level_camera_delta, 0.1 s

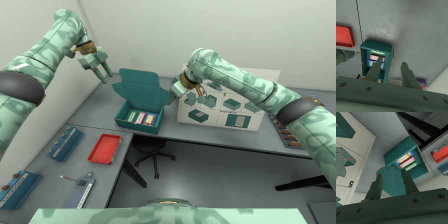R 18 355 370, -42 89 19, -60 -11 -79, 42. L -292 320 483, 23 97 -5, 22 0 97, 44. Base. Head 0 50. Camera 530, 0 77 64, 100 0 0

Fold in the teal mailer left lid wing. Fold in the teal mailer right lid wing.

R515491504506485504500 L500500500 B500500500
